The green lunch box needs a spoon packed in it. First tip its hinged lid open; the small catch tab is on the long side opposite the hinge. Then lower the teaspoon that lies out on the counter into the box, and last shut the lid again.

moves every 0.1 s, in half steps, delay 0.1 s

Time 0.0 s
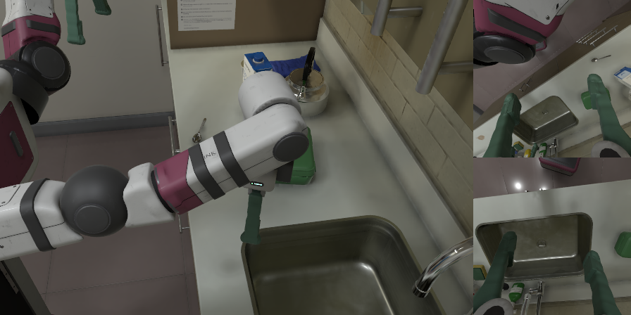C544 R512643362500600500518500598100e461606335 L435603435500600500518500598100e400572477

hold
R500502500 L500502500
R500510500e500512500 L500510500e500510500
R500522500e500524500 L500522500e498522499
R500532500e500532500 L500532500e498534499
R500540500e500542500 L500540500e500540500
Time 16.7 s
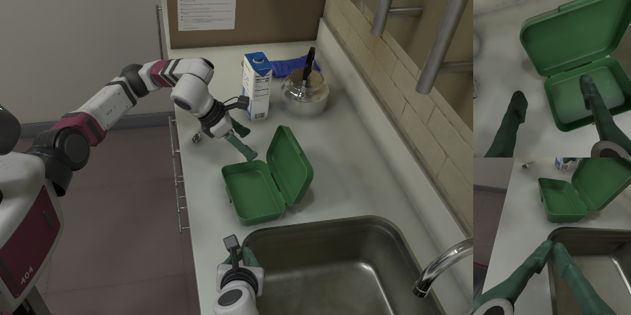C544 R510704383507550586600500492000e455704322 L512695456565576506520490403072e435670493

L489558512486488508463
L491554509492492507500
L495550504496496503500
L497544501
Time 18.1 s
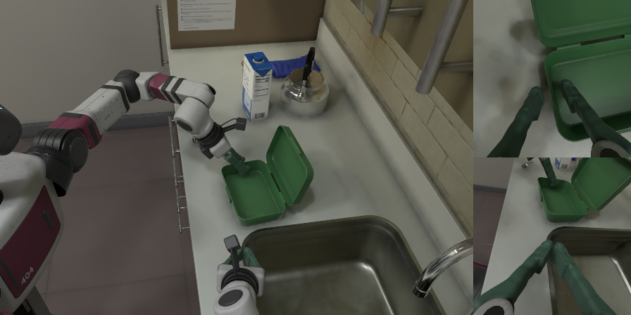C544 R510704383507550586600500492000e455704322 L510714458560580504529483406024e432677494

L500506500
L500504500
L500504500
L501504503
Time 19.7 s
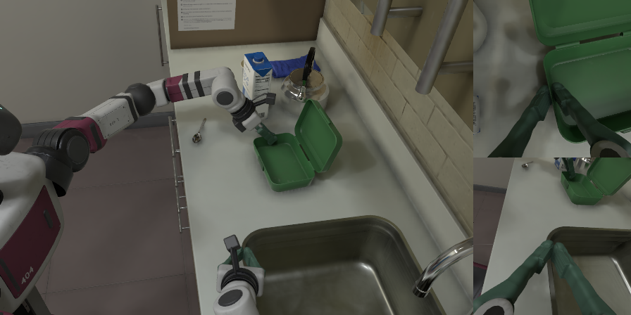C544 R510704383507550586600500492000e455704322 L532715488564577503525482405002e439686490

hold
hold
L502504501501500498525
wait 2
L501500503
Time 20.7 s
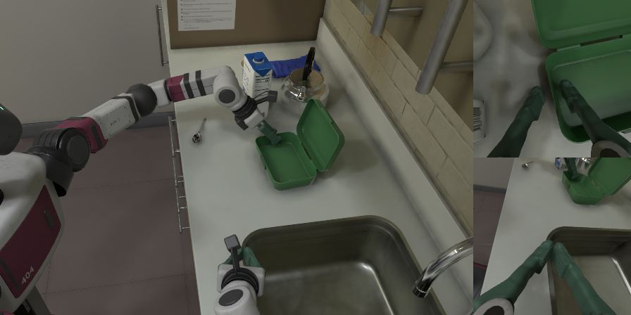C544 R510704383507550586600500492000e455704322 L533711489566575503524483405031e439684490

L479450504502516501500
L467472498506528501500
L460488494506536501500
L459498496506538501500
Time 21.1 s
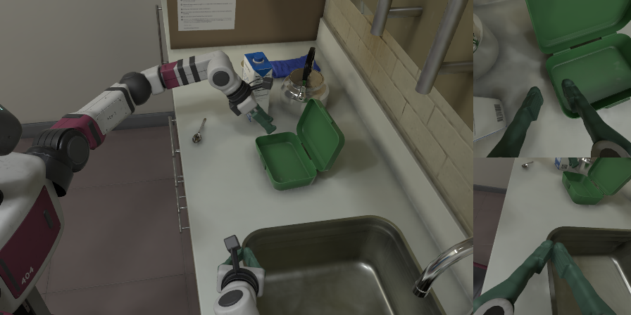C544 R510704383507550586600500492000e455704322 L528704489565576496510486402031e436678492

L461502496506536501500
L461502496506536501500
L460502498506538501500
L459502500505538503500
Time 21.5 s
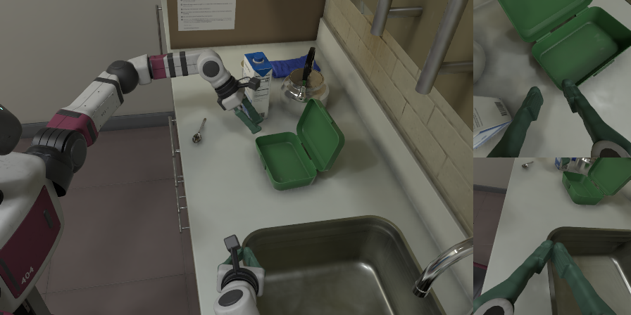C544 R510704383507550586600500492000e455704322 L518704489560577480479491403031e426669496

L460502503505538503500
L461504504506538501500
L460504505506538501500
L459502507506538501500
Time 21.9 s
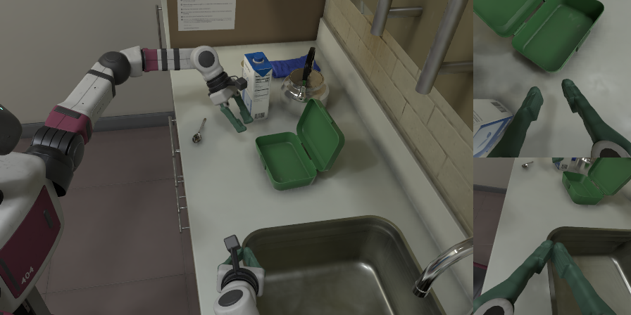C544 R510704383507550586600500492000e455704322 L510705489552579469455495411031e423665496

L459502507506536501500
L459502507505536503500
L458502509505538503500
L459502512506538501500
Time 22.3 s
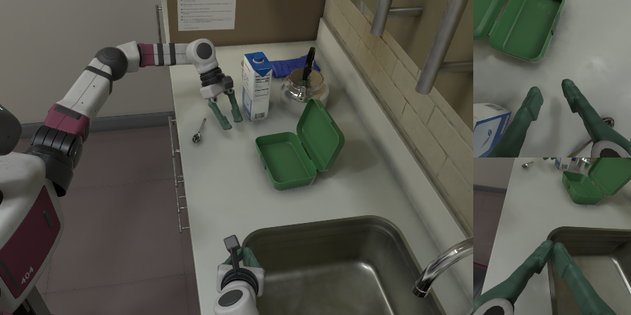C544 R510704383507550586600500492000e455704322 L502705491541581459432498427031e422662496

L460504514506536501500
L460504514507538504500
L461502513507538504500
L461504513508536502500
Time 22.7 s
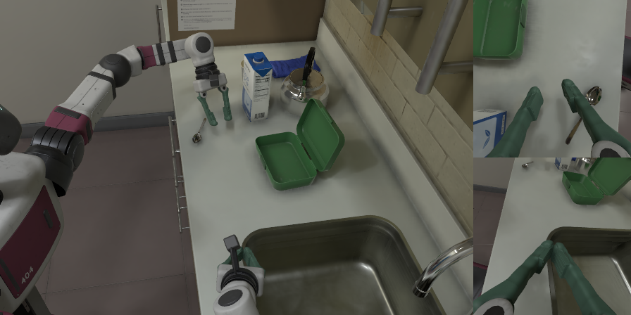C544 R510704383507550586600500492000e455704322 L492706495526584452412500452031e424668496

L460504514508536502500
L459500516507538504500
L461502517505538503500
L462504515505536503500
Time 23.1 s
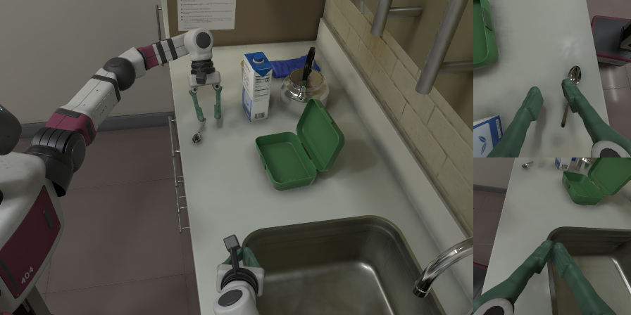C544 R510704383507550586600500492000e455704322 L483706499511587451402501478031e427670496

L467502514505530503500
L475500511506522501500
L486500504504512500500
L496500500502504501500
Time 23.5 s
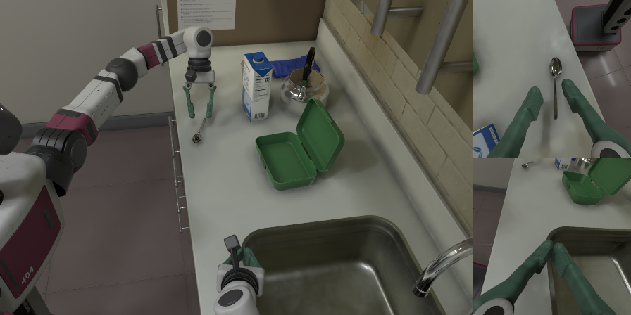C544 R510704383507550586600500492000e455704322 L478707501503588453400500495031e427669495

hold
hold
L500520496
L500540491
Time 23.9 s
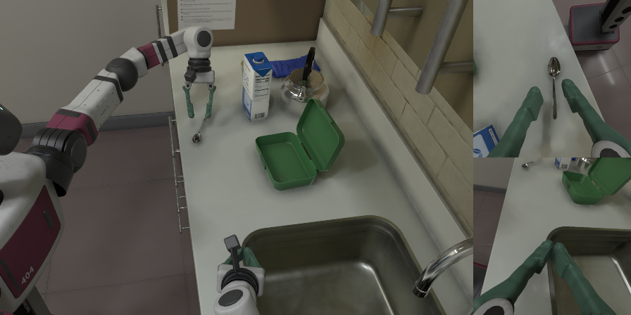C544 R510704383507550586600500492000e455704322 L478707501502588453400500496031e427669495

L500542491
L501536494
L500530496
L499522497
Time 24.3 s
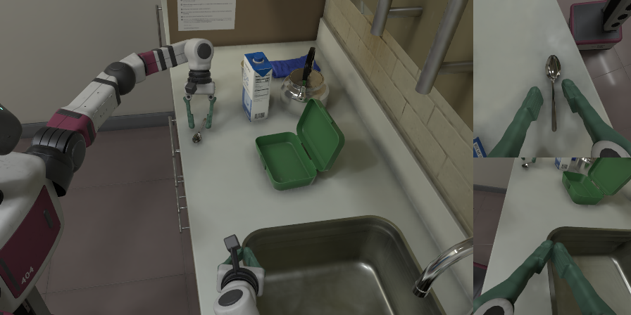C544 R510704383507550586600500492000e455704322 L478716499502588453400500496031e425673496

L499512497
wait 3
L500498500500500500469
L500500500
hold
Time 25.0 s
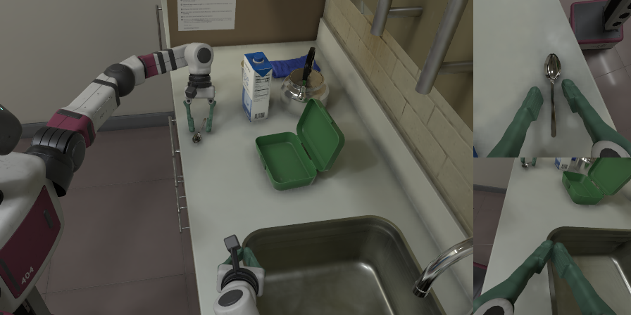C544 R510704383507550586600500492000e455704322 L478718499502588453400500496031e425674496

hold
hold
hold
hold
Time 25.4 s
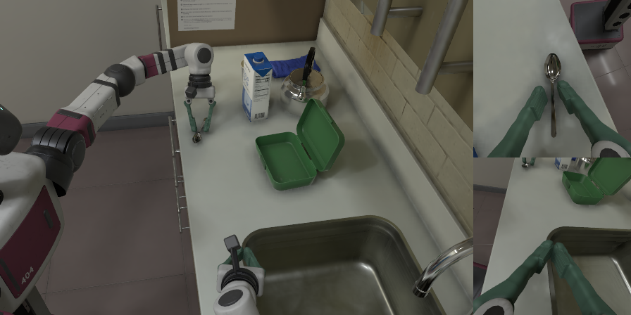C544 R510704383507550586600500492000e455704322 L478719499502588453400500496009e425674496

hold
hold
hold
hold
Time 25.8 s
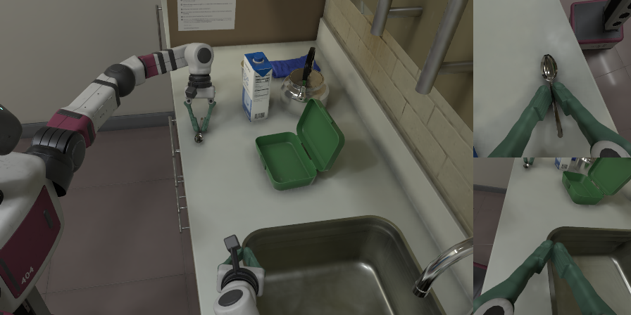C544 R510704383507550586600500492000e455704322 L478719499502588453400500496004e425674496

hold
L500502500
hold
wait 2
L500496500
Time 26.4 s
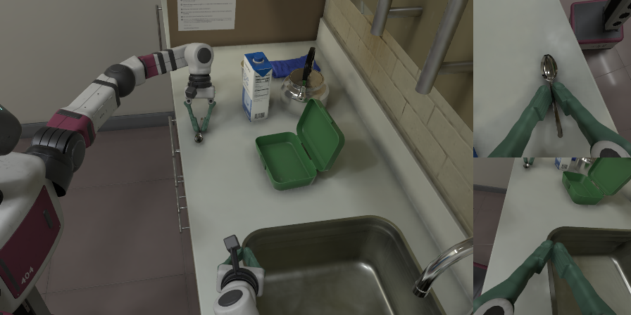C544 R510704383507550586600500492000e455704322 L478719499502588453400500496004e425675496

L499484502
L500466504
L500448509
L499446511
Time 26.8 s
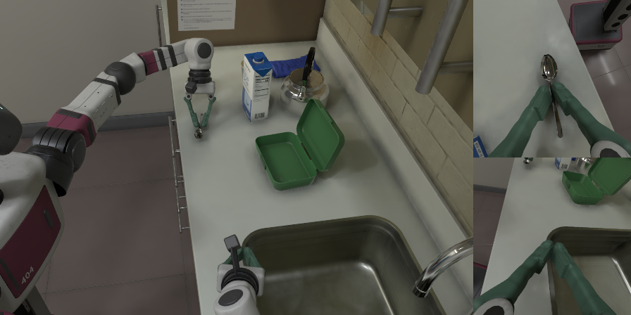C544 R510704383507550586600500492000e455704322 L478714500502588453400500496004e425673496

L499458511
L498474508
hold
L500498500
